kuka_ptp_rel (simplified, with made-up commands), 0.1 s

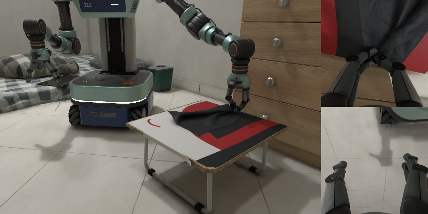R joints -13 0 128 0 -115 -90, 328 -238 297, 0 0 -100, 0 100 0, 126, tips 0 -75 146, 12 74 147, -12 74 147. L joints 16 46 55 41 -83 33, 418 627 232, -6 4 -100, -54 -84 -1, 0, tips 0 4 146, 12 -2 147, -12 -1 146. Torso joints 194. Camera 1352 424 559, -94 -10 -34, -11 99 0

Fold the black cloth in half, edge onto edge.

L: PTP_REL {A1 -1.46, A2 1.10, A3 3.23, A4 0.83, A5 -1.59, A6 1.93}
